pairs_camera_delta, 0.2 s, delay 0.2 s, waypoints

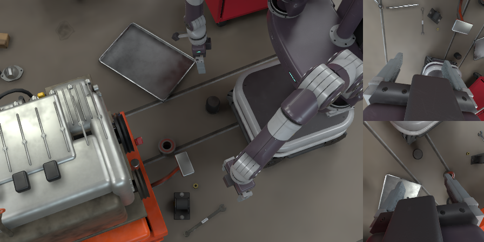R 83 -242 1781, 16 54 82, -5 84 -54, 94. L 164 191 1374, -5 34 94, -41 -86 29, 94. Camera 1923, 2 -40 -91

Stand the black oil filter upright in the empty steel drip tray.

R: position x=+29 y=+48 z=+49 rotation rx=+7.6 ry=+10.5 rz=-2.6 | L: rotation rx=-0.3 ry=+0.3 rz=+0.1
